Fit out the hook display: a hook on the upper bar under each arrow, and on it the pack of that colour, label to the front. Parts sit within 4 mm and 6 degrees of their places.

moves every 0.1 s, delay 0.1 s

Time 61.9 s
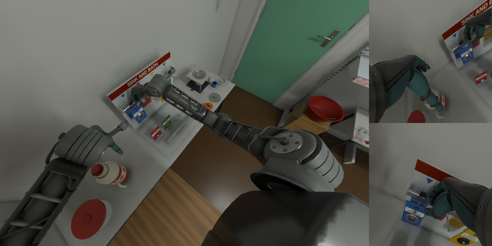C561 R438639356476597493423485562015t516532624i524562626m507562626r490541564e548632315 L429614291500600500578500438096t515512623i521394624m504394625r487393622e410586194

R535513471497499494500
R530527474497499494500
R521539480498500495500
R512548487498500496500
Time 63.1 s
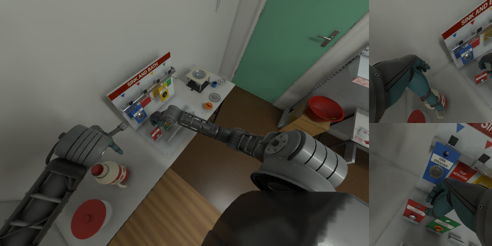C561 R455682342486598488421497562015t516532624i524562626m507562626r490540566e566642301 L429614291500600500578500438096t515512623i521394624m504394625r487393622e410586195

R500515500
R500509500
hold
hold
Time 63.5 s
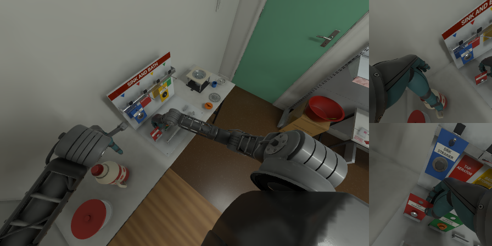C561 R455687342486598488421497562015t516532624i524562626m507562626r490540566e565642300 L429614291500600500578500438096t515512623i521394624m504394625r487393622e410586195

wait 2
R499500501t499504501i500494500m500494500
R498500502
Rt500505500i500493500m500494500
Rt500507500i500493500m500494500
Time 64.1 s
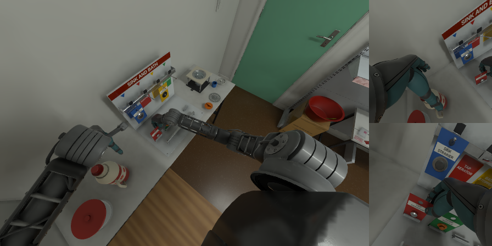C561 R455687342486598488421497562007t515535625i524557626m507557626r490540566e565642300 L429614291500600500578500438096t515512623i521394624m504394625r487393622e410586195

Rm500494500
Rt500506500i499496499
Rt500505498i499495498m499498498
Rt501511496i498493498m499496497r500500498
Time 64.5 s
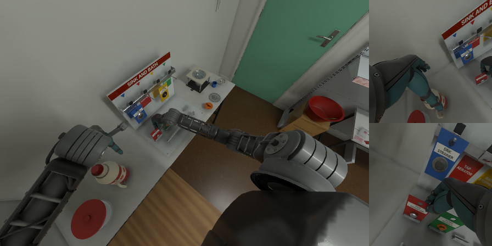C561 R454687342486598488421496562000t515538626i524553626m507553626r490540566e565642300 L429614291500600500578500438096t515512623i521394624m504394625r487393622e410586194

R500497500t502516494i498491497m499493496r500500497
R500491500t502516494
R499482501t502516494i497490497m500492497r500500497
R498475502r500500497
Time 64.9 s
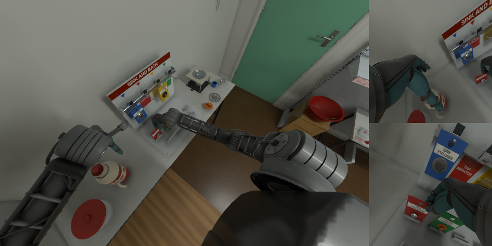C561 R455684342486598488421497562000t515539625i525552626m506552625r490540562e565642301 L429614291500600500578500438096t515512623i521394624m504394625r487393622e410586195

R498470502
R499468501i498493497r500501497
R499463501501500501500
R499457501502500503500
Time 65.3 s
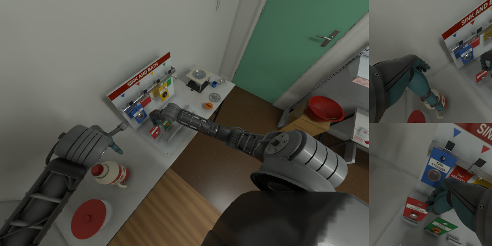C561 R454671343486598489421496562000t514538625i523549625m507552626r490541559e564641304 L429614291500600500578500438096t515512623i521394624m504394625r487393622e410586194

R500451503503500504500i499495498m498493496r500501498
R503449506503500504500
R509456516
R515468526501500501500i499496499r500501499
